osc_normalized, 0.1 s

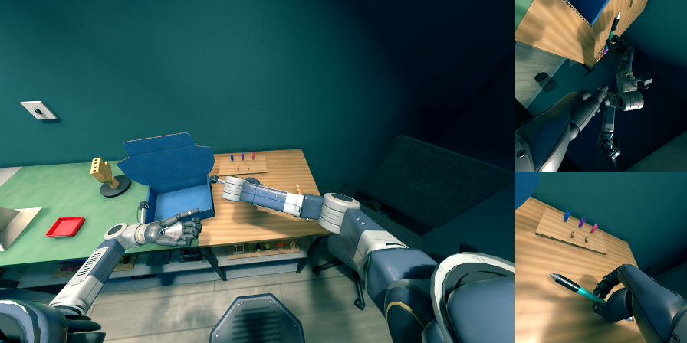R 534 -5 856, 1 0 -100, 87 -49 1, 7, tips 15 34 124, 24 55 126, 7 57 125, -10 40 58, -22 40 53. L 360 185 1017, -10 -66 74, -7 75 66, 0, tips 65 -95 80, 23 -80 105, 4 -84 111, -13 -78 106, -31 -68 91. Base. Head -5 48. Camera 112 -5 1483, 67 -6 -74, -9 -100 0

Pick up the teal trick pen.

[-0.029, -0.054, 0.118, -0.008, -0.020, 0.101, 1.00, 0.000, 0.000, 0.000, 0.000, 0.000, 0.000, 0.000, 0.000, 0.000, 0.000, 0.005, -0.006, 0.000, 0.000, 0.000, 0.000, 0.000, 0.000, 0.000, 0.000, 0.000, 1.00, 0.000, 0.000, 0.000, 0.000, 0.000, 0.000, 0.000, 0.000, 0.000, 0.000, 0.000, 0.000, 0.000, 0.000, 0.000, 0.000, 0.000, 0.000, 0.000, 0.000]
